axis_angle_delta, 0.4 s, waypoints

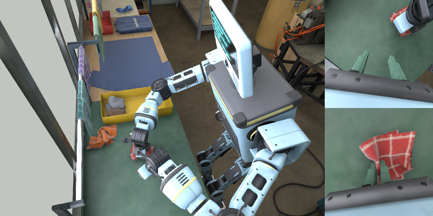R 523 -28 20, -1 -6 -100, -22 -97 6, 10. L 521 140 175, 18 -29 -94, -86 -51 -1, 51. Base. Camera 564 574 1086, -16 -64 -75, -97 22 2

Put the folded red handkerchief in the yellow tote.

right position: -0.1 -0.5 3.0; rotation: -0.93 0.27 0.24 5.8; gripper: 0.5
left position: 0.1 0.0 0.0
base: 0.0 0.0 0.0
